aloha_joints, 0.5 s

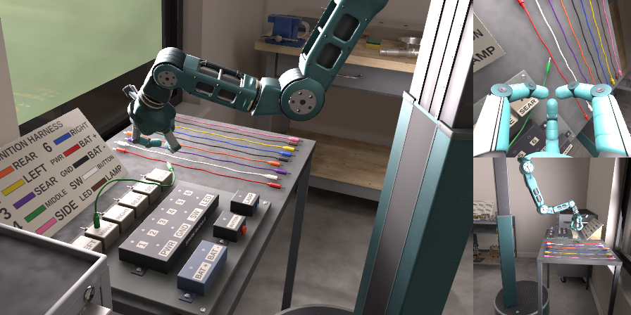R joints 4 16 91 -19 -77 161, 482 -137 899, -22 -46 -86, -96 -2 26, 14, tips 0 -16 136, 13 8 136, -13 7 137. Torso joints 761. Base. Camera 434 888 1397, -11 -88 -46, -99 9 6
[0.078, 0.272, 1.584, -0.323, -1.346, 2.806, 0.09, 0.000, -0.016, 0.136, 0.013, 0.008, 0.136, -0.013, 0.007, 0.137, 0.761, 0.000, 0.000, 0.000]

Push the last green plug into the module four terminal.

[0.080, 0.268, 1.551, -0.325, -1.311, 2.821, 0.09, 0.000, -0.016, 0.136, 0.013, 0.007, 0.136, -0.013, 0.007, 0.137, 0.761, 0.000, 0.000, 0.000]
